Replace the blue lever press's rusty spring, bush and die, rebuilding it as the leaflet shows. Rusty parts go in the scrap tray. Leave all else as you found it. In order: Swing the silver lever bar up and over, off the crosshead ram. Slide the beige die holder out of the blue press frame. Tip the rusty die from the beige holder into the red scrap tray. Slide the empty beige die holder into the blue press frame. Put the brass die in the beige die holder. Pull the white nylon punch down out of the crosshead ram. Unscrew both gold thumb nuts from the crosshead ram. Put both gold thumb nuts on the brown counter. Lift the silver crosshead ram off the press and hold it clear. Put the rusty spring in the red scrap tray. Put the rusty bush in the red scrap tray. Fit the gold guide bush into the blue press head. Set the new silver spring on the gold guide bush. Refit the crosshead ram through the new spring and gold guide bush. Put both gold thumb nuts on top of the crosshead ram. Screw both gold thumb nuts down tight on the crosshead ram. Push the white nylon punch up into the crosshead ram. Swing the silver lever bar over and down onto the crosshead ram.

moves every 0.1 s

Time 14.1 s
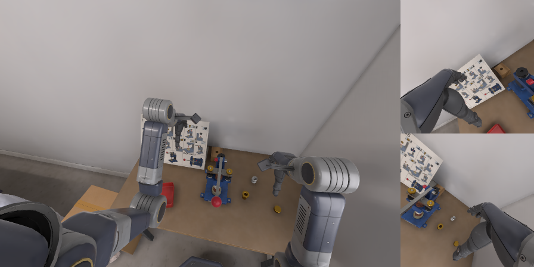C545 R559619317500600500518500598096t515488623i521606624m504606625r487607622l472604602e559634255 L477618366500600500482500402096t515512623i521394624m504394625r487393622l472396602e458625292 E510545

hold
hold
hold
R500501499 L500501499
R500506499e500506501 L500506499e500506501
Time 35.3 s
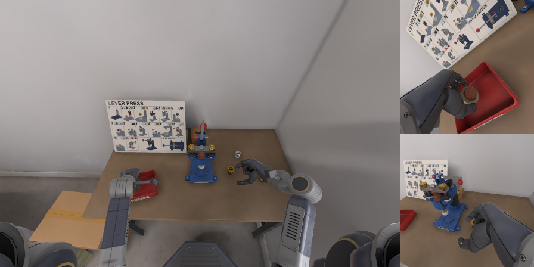C549 R537647322436577500501501600029t515516624i515577626m506543574r490540566l479539560e541635230 L422678325481598495525500403027t517481624i516424625m506455563r490457556l478458551e446635225 E500549

L503500500496500514500
L503501500496500515500
L503501500497500515500
L502501500497500513500
L502500500497500511500t501474493
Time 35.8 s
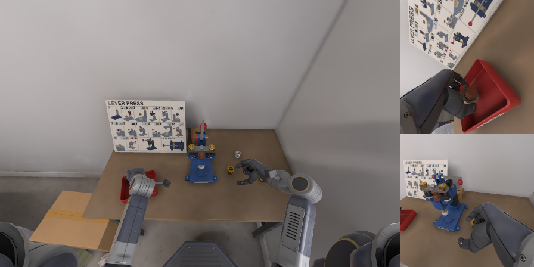C549 R537647322436577500501501600029t515516624i515577626m506543574r490540566l479539560e541635230 L422679326458590489525500403027t517481624i516424625m506455563r490457556l478458551e444635228 E500549

L501500499498500507500
L501500499
hold
hold
hold
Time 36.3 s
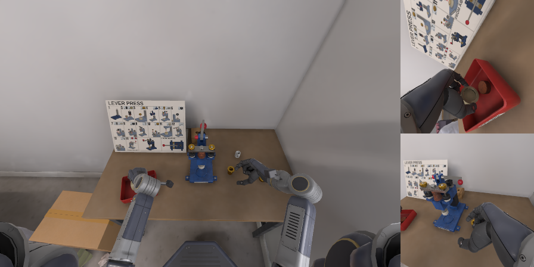C549 R537647322436577500501501600029t515516624i515577626m506543574r490540566l479539560e541635230 L422679326450586487525500403027t516481624i516424625m506455563r490457556l478458551e444636229 E500549

L499493498502500493500
L498486498503500486500
L497483498504500483500
L497482499505500483500
L498483499505500482500
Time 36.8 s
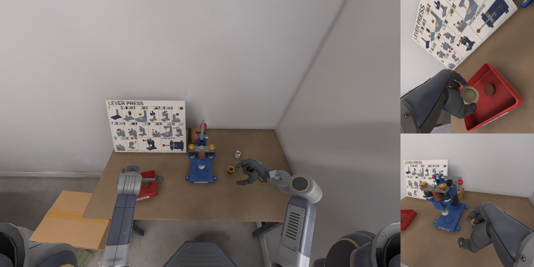C549 R537647322436577500501501600029t515516624i515577626m506543574r490540566l479539560e541635230 L422672326475597494525500403027t516481624i516424625m506455563r490457556l478458551e446635227 E500549

L500484499505500482500
L503485500505500482500
L507487502505500482500
L513490503505499482500
L520494505505499483500
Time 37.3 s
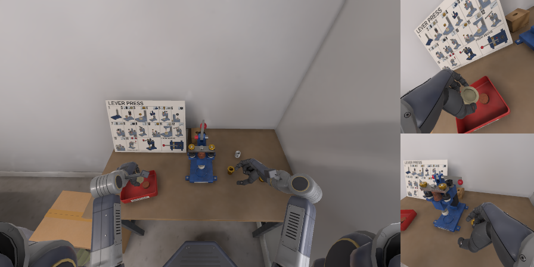C549 R537647322436577500501501600029t515516624i515577626m506543574r490540566l479539560e542635230 L428665327508600503526501403027t516481624i516424625m506455563r490457556l478458551e448635228 E500549

L527498506505499483500
L532502507505498482500
L535504508505498482500
L538505508505498482500t501475494i502527493
L541508508506498483500
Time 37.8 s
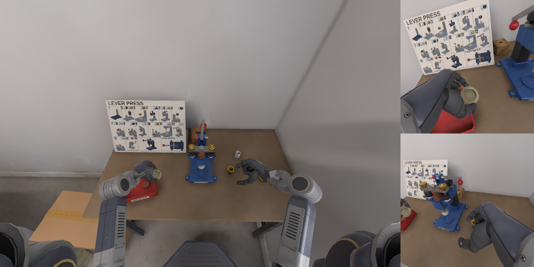C549 R537647322436577500501501600029t515516624i515577626m506543574r490540566l479539560e541635230 L445667332537592512529501404027t516481624i516424625m506455563r490457556l478458551e448635225 E500549

L543511508506498483500
L545513508505499482500
L546515508505499482500
L547516508506498483500
L547516508505498484500
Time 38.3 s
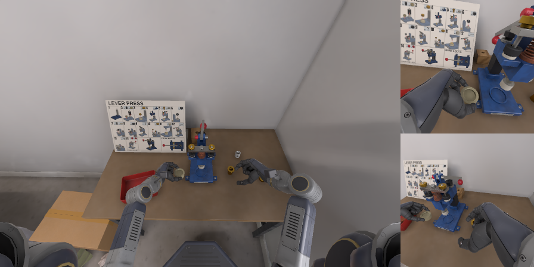C549 R537647322436577500501501600029t515516624i515577626m506543574r490540566l479539560e541635230 L473674338566572523532500405027t516482624i515424625m506455563r490457556l478458551e446634223 E500549

L543511508504498488500
L538506509503499493500
L534503509
L531500510
L527499509
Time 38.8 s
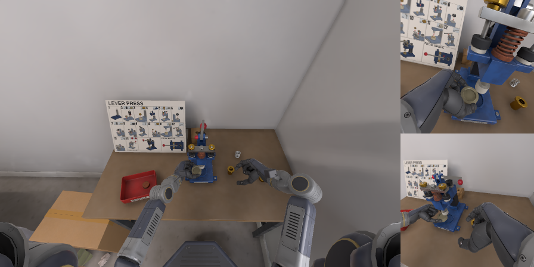C549 R537647322436577500501501600029t515516624i515577626m506543574r490540566l479539560e541635230 L492677343572565525533500406027t516482624i515424625m506455563r490457556l478458551e444636230 E500549

L522499507t500474493
L512499503
hold
L500499499500500499500
hold
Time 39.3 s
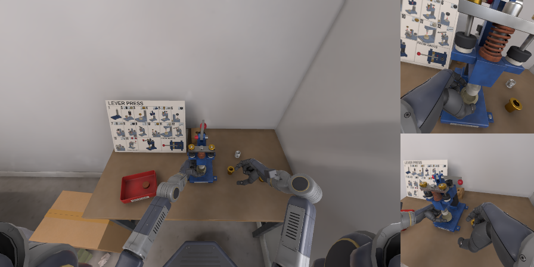C549 R537647322436577500501501600029t515516624i515577626m506543574r490540566l479539560e541635230 L498677345572564525533500406027t513482624i515424625m506455563r490457556l478458551e444636233 E500549

hold
L499502499501500499500
L499504499501500497500t503474494
L500505499
L500505499
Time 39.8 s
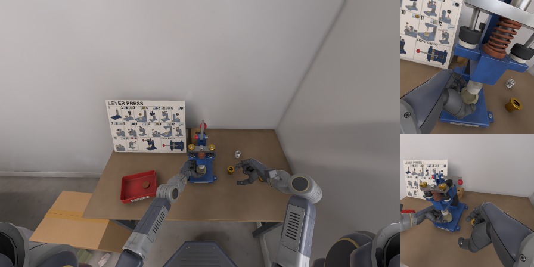C549 R537647322436577500501501600029t515516624i515577626m506543574r490540566l479539560e541635230 L498679345574562526533500406027t514482624i515424625m506455563r490457556l478458551e444636233 E500549

hold
hold
hold
L500501499
L500503499
hold
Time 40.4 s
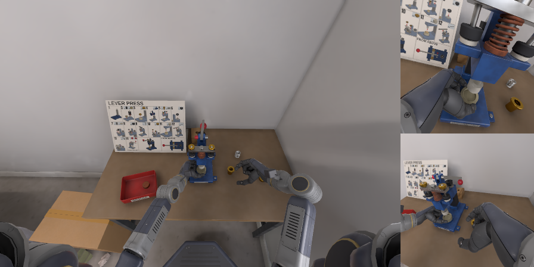C549 R537647322436577500501501600029t515516624i515577626m506543574r490540566l479539560e541635230 L498679345574562526533500406027t515482624i515424625m506455563r490457556l478458551e444636234 E500549

L500502499
hold
hold
R508505501500503501500 L500502499t501480496i502519496
R519512502501507501500 Lt500493499i500507499
R530521504501511502500 Lt500501500i500499500
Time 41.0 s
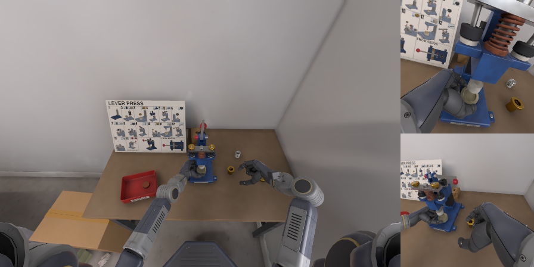C549 R542651323435576505508500600029t515516624i515577626m506543574r490540566l479539560e540635229 L498679345574562526533500406029t515483624i515424625m506455563r490457556l478458551e444636234 E500549

R539527505501515502500 Lt500502500i500498500
R543529506501516502500 Lt500503500i500497500
R544530506501517502500 Lt499503500i500496500
R544530507502517503500 Lt499507500i500492500m500501505r500502504l501502502
R544530506502517503500 L498499498t500505500i500495500m500502507r500501504l500501503
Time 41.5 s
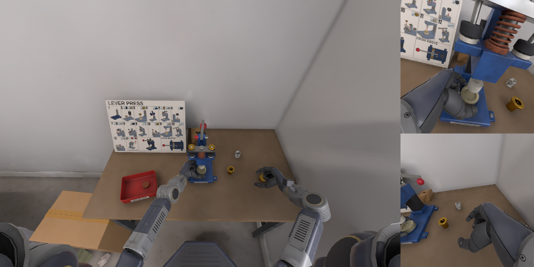C549 R566667328436572527538499593029t515516624i515577626m506543574r490540566l479539560e539635231 L498680345574562526533500406038t515489625i515416625m506456566r490458558l478459552e443636234 E500549

R543530506501517502500 L490497496i500498500m500502507r500502507l500502505
R541528506501516502500 L480495492m500500506l500501503
R532522505501512501500 L471489488500502501500m500500504r500500504l500500502
R522515503500509501500 L466483484499504502500m500500503r500500502l501500502
R511508501500505500500 L465473482499507504500r500500502
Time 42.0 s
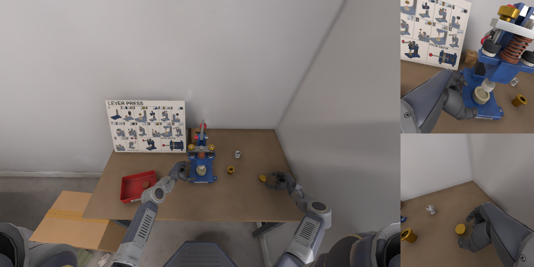C549 R583679332441569541558501582029t515516624i515577626m506543574r490540566l479539560e542636237 L484674339573564522529500404040t515491624i515416625m506457574r490459564l479460557e444635226 E500549

L467466480500511506500l500500502
L468462479500513507500r500500501l500500502
R499499499 L468461479499513507500
L468462479498512507500
L470464481499512507500
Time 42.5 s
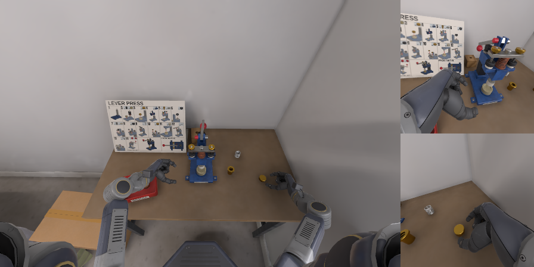C549 R584680332441569542558500581029t515516624i515577626m506543574r490540566l479539560e543636237 L468656329568572508510501401040t515491624i515416625m506457574r490460566l479460559e447634223 E500549

L476471484499510506500
L483480488499507504500
L491489494
L497496498
hold
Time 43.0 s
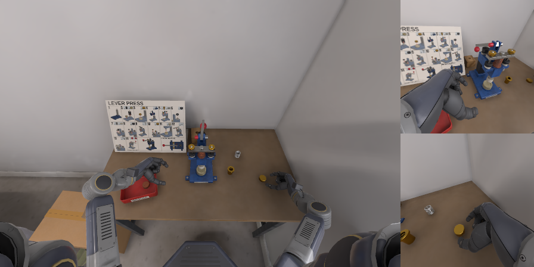C549 R584680332441569542558500581029t515516624i515577626m506543574r490540566l479539560e543636237 L460647323564577500499501400040t515491624i515416625m506457574r490460566l479460559e448635228 E500549

hold
hold
R497504503
R495508507
R493510508500501500500
R492511508
